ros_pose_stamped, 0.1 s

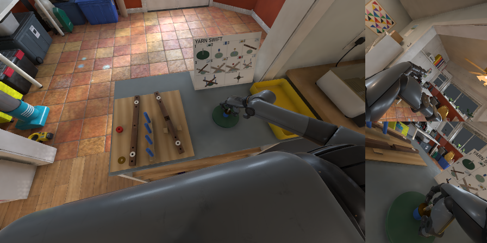R 457 -368 53, 1 1 -100, 88 47 1, 19, tips 17 22 108, 26 69 109, 6 45 65, -13 42 58. L 437 460 693, 99 -13 1, -13 -96 -24, 96, tips 17 13 122, 29 -106 123, 6 -107 125, -18 -107 121. Base. Head -13 62. Camera 113 -15 697, 46 -11 -88, -23 -97 0
right_pose: {position: {x: 0.4566, y: -0.3677, z: 0.0534}, orientation: {x: 0.515, y: 0.857, z: 0.006, w: 0.001}}
right_gripper: {position: 0.0186}
right_thumb: {thumb_x: 0.0170, thumb_y: 0.0220, thumb_z: 0.1077}
right_index: {index_x: 0.0260, index_y: 0.0693, index_z: 0.1090}
right_middle: {middle_x: 0.0056, middle_y: 0.0450, middle_z: 0.0653}
right_ring: {ring_x: -0.0135, ring_y: 0.0423, ring_z: 0.0582}
left_pose: {position: {x: 0.4366, y: 0.4603, z: 0.6925}, orientation: {x: -0.692, y: 0.131, z: -0.709, w: 0.037}}
left_gripper: {position: 0.0960}
left_thumb: {thumb_x: 0.0168, thumb_y: 0.0126, thumb_z: 0.1220}
left_index: {index_x: 0.0291, index_y: -0.1060, index_z: 0.1235}
left_middle: {middle_x: 0.0056, middle_y: -0.1069, middle_z: 0.1246}
left_ring: {ring_x: -0.0180, ring_y: -0.1070, ring_z: 0.1210}
base: {forward: 0.0000, left: 0.0000, turn_left: 0.000}
head: {pan: -0.234, tilt: 1.075}

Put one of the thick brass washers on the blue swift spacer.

right_pose: {position: {x: 0.4565, y: -0.3678, z: 0.0527}, orientation: {x: 0.515, y: 0.857, z: 0.006, w: 0.001}}
right_gripper: {position: 0.0182}
right_thumb: {thumb_x: 0.0176, thumb_y: 0.0215, thumb_z: 0.1077}
right_ring: {ring_x: -0.0133, ring_y: 0.0416, ring_z: 0.0589}
left_pose: {position: {x: 0.4369, y: 0.4603, z: 0.6924}, orientation: {x: -0.692, y: 0.130, z: -0.709, w: 0.037}}
